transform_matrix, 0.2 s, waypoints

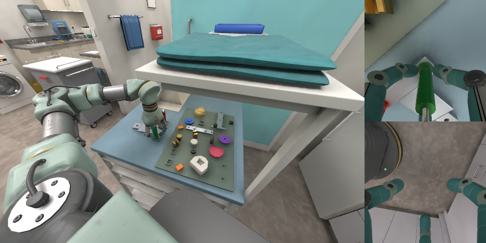R 233 -440 57, 0 0 -100, -3 -100 0, 70, tips 0 -43 147, 38 22 147, -37 21 147. L 369 392 44, 0 0 -100, -99 -14 0, 26, tips 0 21 146, 18 -10 146, -18 -11 147. Base. Head 34 40. Camera 93 48 478, 63 43 -65, 56 -83 0
right matrix: 0.999 -0.034 -0.002 0.233 -0.034 -0.999 -0.003 -0.440 -0.002 0.003 -1.000 0.057; gripper: 0.070; thumb: 0.000 -0.043 0.147; index: 0.038 0.022 0.147; middle: -0.037 0.021 0.147
left matrix: 0.138 -0.990 0.002 0.369 -0.990 -0.138 0.001 0.392 -0.001 -0.002 -1.000 0.044; gripper: 0.026; thumb: 0.000 0.021 0.146; index: 0.018 -0.010 0.146; middle: -0.018 -0.011 0.147
base: 0.000 0.000 0.000
head: 0.599 0.699

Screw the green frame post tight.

right matrix: 0.999 -0.034 -0.002 0.233 -0.034 -0.999 -0.002 -0.440 -0.002 0.002 -1.000 0.057; index: 0.037 0.022 0.146; middle: -0.037 0.022 0.147
left matrix: 0.566 -0.825 0.000 0.368 -0.825 -0.566 0.002 0.392 -0.002 -0.002 -1.000 0.043; gripper: 0.027; thumb: 0.000 0.022 0.146; index: 0.019 -0.011 0.146; middle: -0.019 -0.011 0.147
